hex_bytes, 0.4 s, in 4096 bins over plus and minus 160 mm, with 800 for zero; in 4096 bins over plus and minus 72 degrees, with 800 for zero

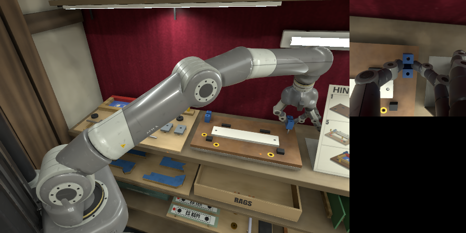R 444 489 699, 13 96 26, 94 -4 -33, 15, tips 0 -20 175, 30 102 174, 0 18 178, -30 103 174. Camera 582, -3 54 84, 100 5 0

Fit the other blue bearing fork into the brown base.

7FB80F8197FA7FA805FF6800800800800800800800800800800800800
